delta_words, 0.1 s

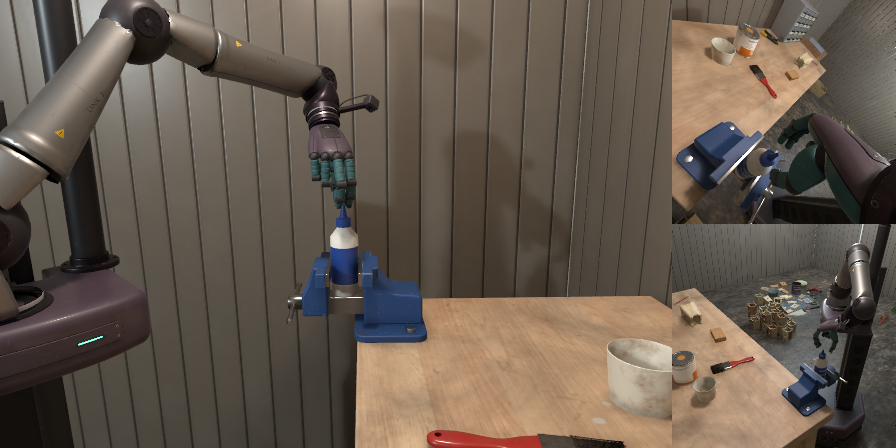R 3 147 877, 0 100 0, 20 0 -98, 40, tips 15 20 124, 24 74 125, 6 74 125, -10 40 66, -21 39 59. Camera 393, -1 22 98, 100 3 0

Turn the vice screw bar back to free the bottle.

R up 19 ccw 12t500500500i500500500m501500500r500500500l499500500
